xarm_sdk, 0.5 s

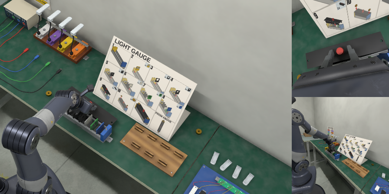R 420 232 54, 55 20 -81, 33 -94 0, 45. Base. Camera -32 -671 1536, 38 45 -81, 84 -54 9
arm.set_servo_cartesian([420.3, 232.2, 53.5, -179.7, -35.9, 19.0])
arm.set_gripper_position(348)
base.move(0.0, 0.0, 0.0)

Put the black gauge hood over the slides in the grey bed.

arm.set_servo_cartesian([420.1, 232.0, 53.7, -179.7, -35.9, 19.0])
arm.set_gripper_position(0)
base.move(0.0, 0.2, 0.0)
